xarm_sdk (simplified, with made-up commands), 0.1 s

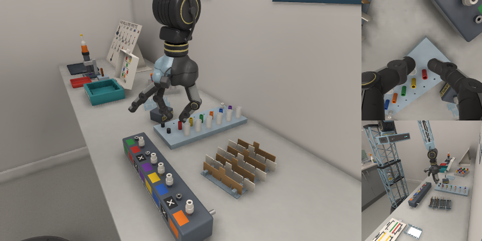R 639 -58 124, -1 7 -100, -72 69 6, 18, tips 0 -22 176, 30 123 158, 0 19 178, -30 121 160. Base. Camera 405 -584 434, 37 78 -50, 90 -44 -2
arm.set_servo_cartesian([638.6, -57.7, 124.1, 176.8, 2.4, -134.2])
arm.set_gripper_position(102)
arm.move_thumb(0.0, -22.2, 175.9)
arm.move_index(30.3, 122.8, 158.2)
arm.move_middle(0.0, 19.3, 177.9)
arm.move_ring(-30.3, 121.1, 159.9)
base.move(0.0, 0.0, 0.0)

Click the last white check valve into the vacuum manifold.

arm.set_servo_cartesian([688.9, -42.2, 121.9, 177.1, 3.8, -133.7])
arm.set_gripper_position(105)
arm.move_thumb(0.0, -21.6, 175.8)
arm.move_index(30.3, 124.8, 157.3)
arm.move_middle(0.0, 19.7, 178.0)
arm.move_ring(-30.3, 124.6, 157.6)
base.move(0.1, 0.0, 0.0)
